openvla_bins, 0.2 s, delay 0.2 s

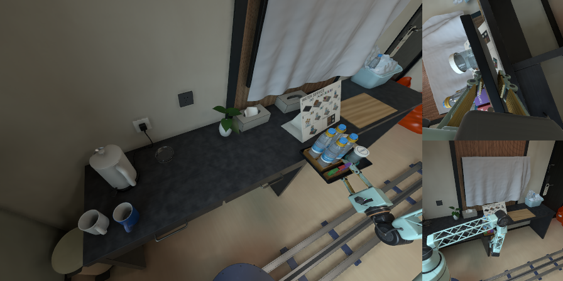R 718 132 906, -11 -75 66, -47 62 63, 34. Base. Camera 820, 0 -65 -76

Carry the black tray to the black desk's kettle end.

128 128 128 128 128 128 44 100 149 128
